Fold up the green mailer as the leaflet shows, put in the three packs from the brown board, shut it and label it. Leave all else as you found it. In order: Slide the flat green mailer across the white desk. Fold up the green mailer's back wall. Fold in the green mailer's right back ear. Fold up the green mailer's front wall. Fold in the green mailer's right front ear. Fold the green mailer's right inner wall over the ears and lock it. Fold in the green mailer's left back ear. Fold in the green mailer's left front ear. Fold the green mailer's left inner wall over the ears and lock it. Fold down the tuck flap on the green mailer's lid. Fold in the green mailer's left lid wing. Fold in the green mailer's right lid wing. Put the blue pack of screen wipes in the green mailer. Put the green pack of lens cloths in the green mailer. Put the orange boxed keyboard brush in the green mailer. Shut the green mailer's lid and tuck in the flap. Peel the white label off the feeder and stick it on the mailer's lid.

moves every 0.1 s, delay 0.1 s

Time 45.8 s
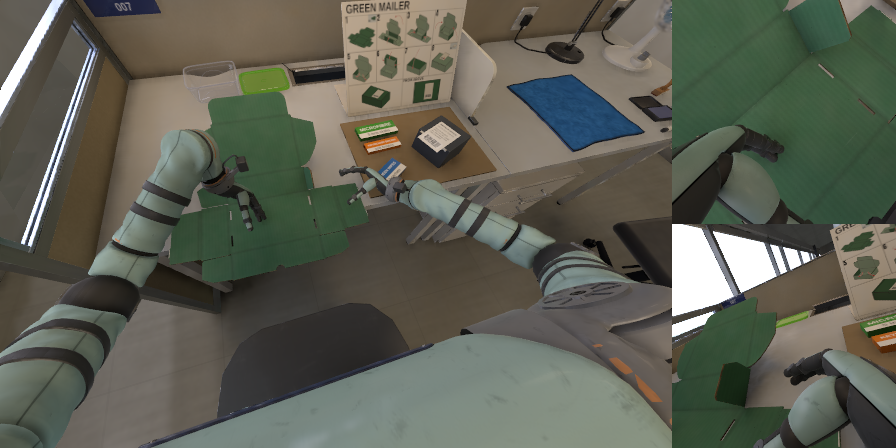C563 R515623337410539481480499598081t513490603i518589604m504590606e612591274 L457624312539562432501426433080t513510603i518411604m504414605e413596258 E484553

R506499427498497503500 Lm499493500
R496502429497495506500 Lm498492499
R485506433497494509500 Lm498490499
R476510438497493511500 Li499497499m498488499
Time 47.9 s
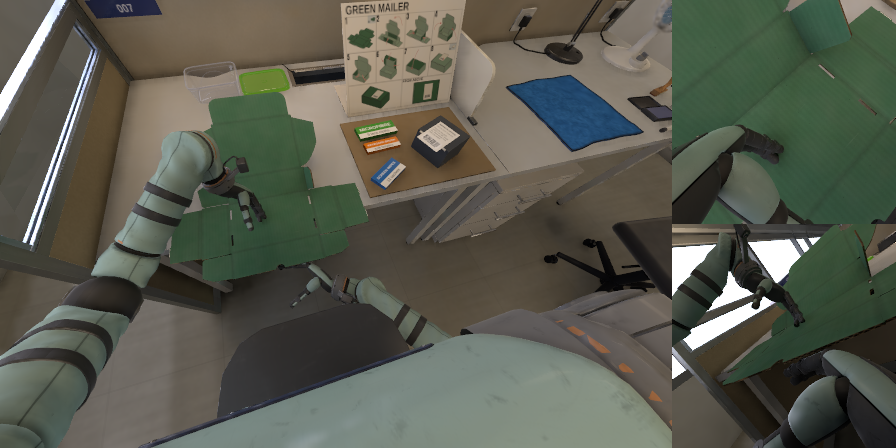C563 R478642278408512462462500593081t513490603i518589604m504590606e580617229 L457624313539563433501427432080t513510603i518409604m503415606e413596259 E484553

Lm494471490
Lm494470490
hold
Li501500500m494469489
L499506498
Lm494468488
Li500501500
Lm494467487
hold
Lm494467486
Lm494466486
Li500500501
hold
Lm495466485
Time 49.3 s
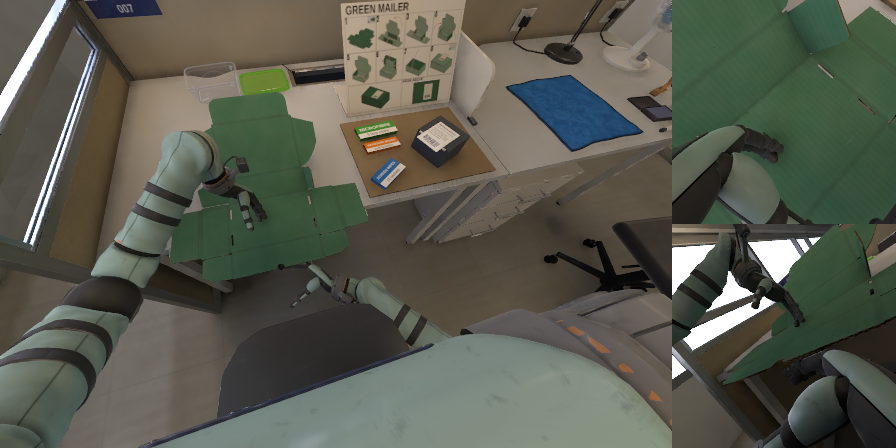C563 R478642278408512462462500593081t513490603i518589604m504590606e580617229 L457624313539563433501427432080t513510603i518410604m503414605e413596259 E484553

hold
hold
hold
Lm495466486
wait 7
R499489501
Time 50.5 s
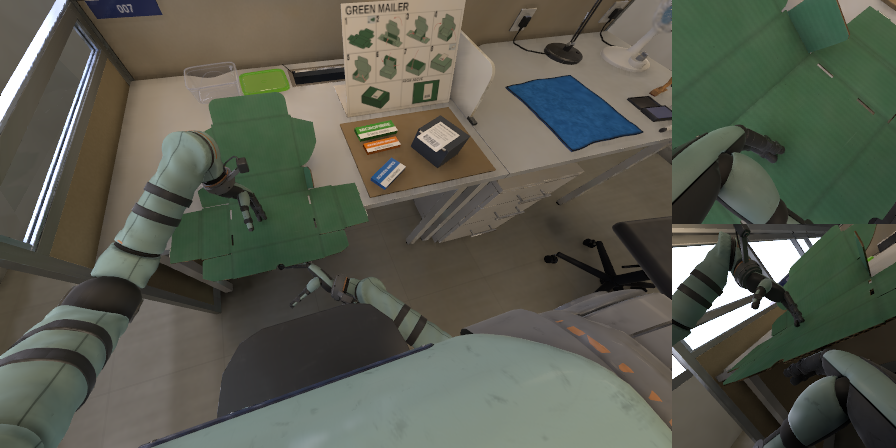C563 R478642278408512462462500593081t513490603i518589604m504590606e580617229 L457624313539563433501427432080t513510603i518412605m503413604e413596259 E484553

R498480501500501499500e516497513
R494478500500504498500e517497518
R489477499501506498500e506499508
R485475501502507498500e481502475 Lm495467487
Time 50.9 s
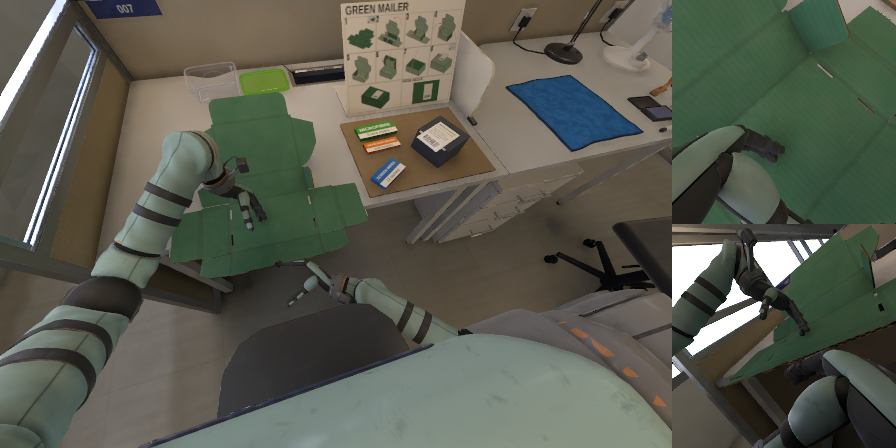C563 R475633278407514467467501594081t513490603i517589604m504590606e585616234 L457624313539563433501427432080t513510603i518412605m503413604e413596259 E484553

R484476504502508496500e459501452
R486480509502508494500e452498454 Lm496467487
R487482512502506494500e455497468
R489485517502503494500i503502499e466500489
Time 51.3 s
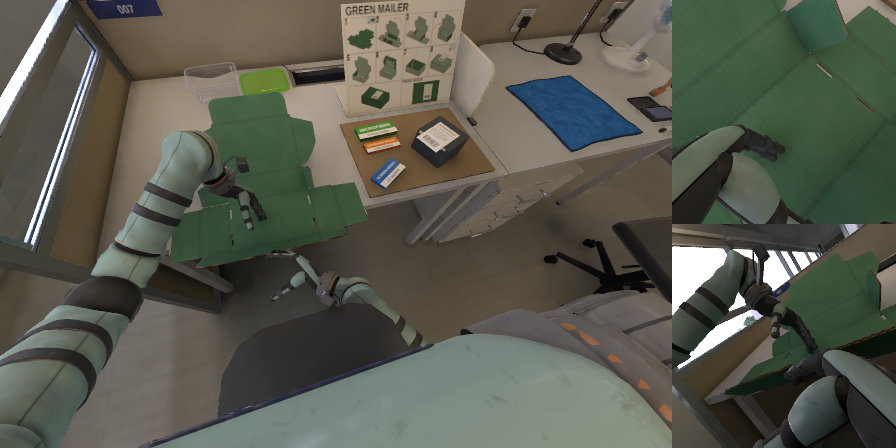C563 R470626281405520477477500597081t513490603i516588605m503589606e572616219 L457624313539563433501427432080t513510603i518412605m503412604e413596260 E484553

R492488521502501494500i503502499m501500499e477504506 L499507499499500500500
R494491521502500494500e487506515 L500509496507500500500m495469488
R494494519502500495500i500501500m502503499e492506518 L500511492515500501500
R496496512m502505499e496504513 L501513489520500500500
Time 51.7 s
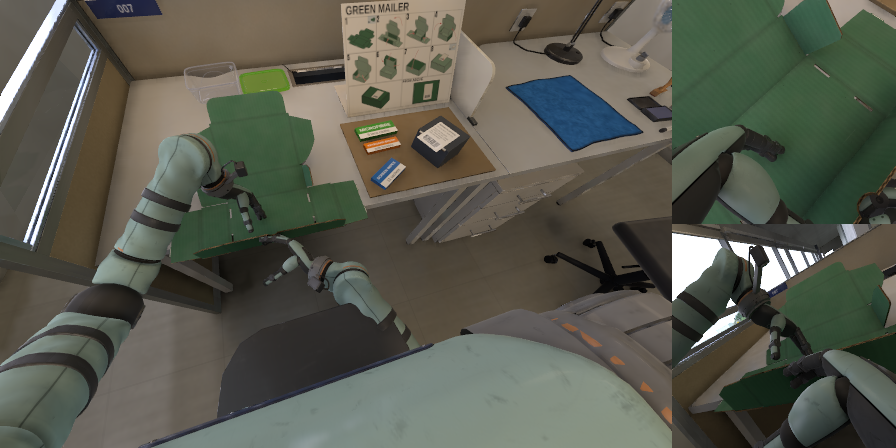C563 R467621288406528480479501598081t513490603i519590604m502585606e561617218 L457624312539570440501434425080t513510603i518412605m504410604e414599257 E484553

R500499503m502506499e503502506 L501515488521500500500m495472489
R509502494500499502500m502506499e523501505 L500515490517500500500m495476491
R520504489499499504500i499499500m502505499e544499508 L500514494511500500500m495482493
R531506492499500504500m500502499e555495513 L501511498503500500500t497498501m494491497
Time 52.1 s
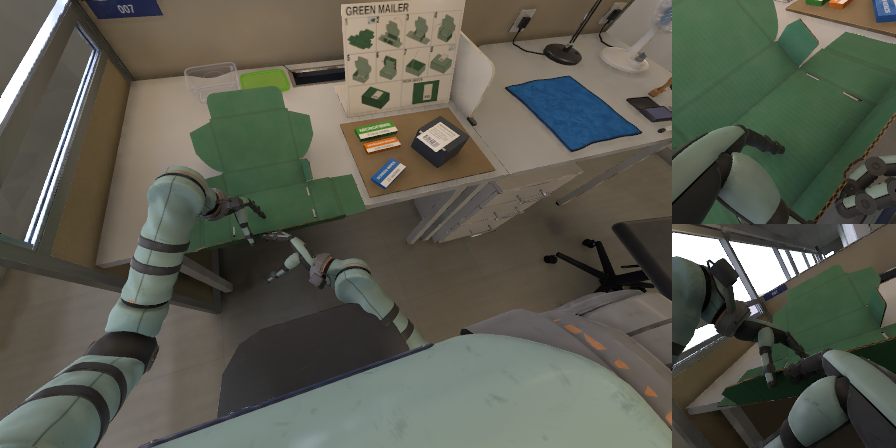C563 R470621288406528480479500598081t513490603i518590604m504591605e565618223 L457627310538586466502462407080t515513602i518412605m504392598e418610242 E484553

R537507497499500504500m499499500e557490515 Lm494499501
R540507500499499503500m499498501e555486517 L500507500t497496501m494506504
R540507502500499502500e555481522 Lt497494502m495510506
R540508506501498499500 Lm495514507
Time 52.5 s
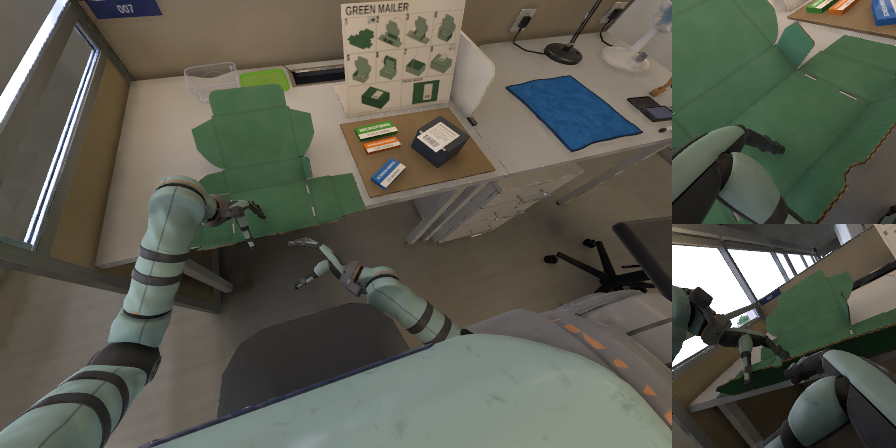C563 R486624286405523479478500598081t513490603i518589604m504591605e588614228 L457628309538588470503466406080t514514602i518412605m504386596e419612237 E484553

R540507511501495495500 Lt498493502m495517508
R539507515502493492500 Lt497491502m495521509
R537507516502493492500 Lt497490503m495524510
R530505513502495493500 Lt498490503m496527510
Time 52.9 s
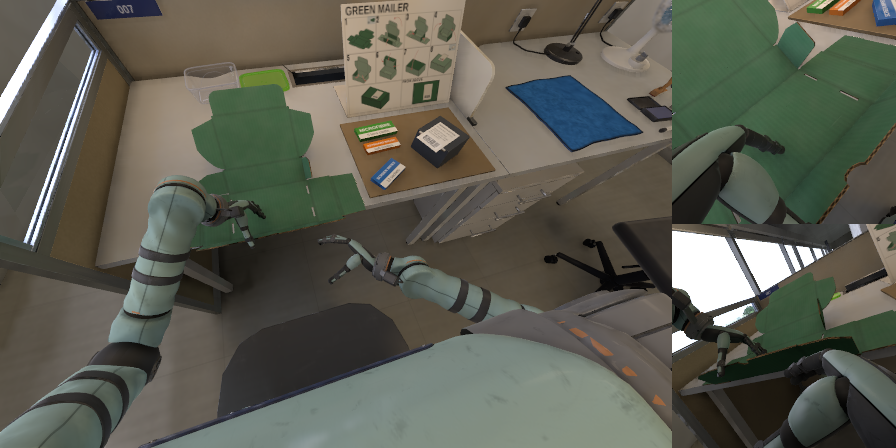C563 R503628291409531473471499596081t513490603i518589604m504590606e611601245 L457628309538588470503466406080t514514602i518412605m504388597e419612237 E484553

R521503509501497494500 Lt497489503m496530510
R510501504500498497500 Lt498487503m497533509
R502500501 Lt498486504m497533508
Lt498487504m497530505
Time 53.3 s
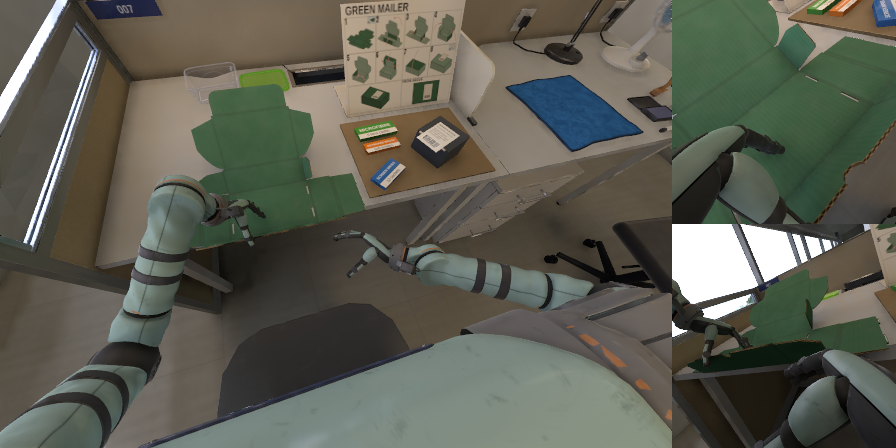C563 R512630294412537469467500594081t513490603i518589604m504590606e620588259 L457628310538588470503467406080t514511602i518412605m504402603e419612237 E484553

Lt498486504m497523503
Lt497483504m498512501
Lt496481505m499502501
Lt496483503m499498501
